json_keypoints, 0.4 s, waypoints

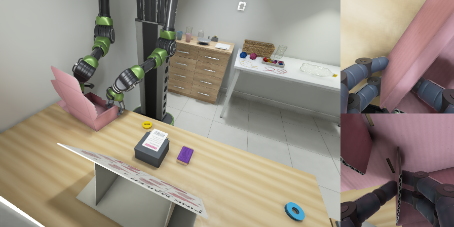R 569 -136 56, 34 -13 -93, 37 93 0, 0, tips 0 -6 143, 12 9 147, -12 6 145. L 502 83 34, 9 -8 -99, 34 -94 11, 5, tips 0 9 141, 12 -18 146, -12 -8 147. Base. Camera 1028 607 619, -72 -26 -64, -39 92 7
{"right": {"points": [528.0, -120.0, 168.2, 564.8, -145.1, 56.3, 572.2, -126.5, 56.4], "thumb": [0.0, -5.7, 142.7], "index": [11.5, 9.0, 147.0], "middle": [-11.5, 6.1, 145.2]}, "left": {"points": [490.8, 92.8, 152.6, 505.9, 71.8, 34.8, 497.7, 94.9, 32.2], "thumb": [0.0, 8.6, 141.5], "index": [11.5, -18.3, 145.6], "middle": [-11.5, -8.1, 146.9]}, "base": [0.0, 0.0, 0.000]}

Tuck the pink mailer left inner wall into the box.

{"right": {"points": [526.8, -120.9, 157.5, 561.3, -145.7, 44.8, 568.6, -127.1, 44.8], "thumb": [0.0, 19.0, 127.4], "index": [11.5, -15.9, 133.3], "middle": [-11.5, -15.0, 134.6]}, "left": {"points": [496.7, 109.3, 153.2, 509.1, 74.9, 38.5, 502.3, 93.2, 34.0], "thumb": [0.0, -8.6, 132.8], "index": [11.5, 5.1, 135.9], "middle": [-11.5, 17.9, 133.1]}, "base": [0.0, -0.1, 0.000]}
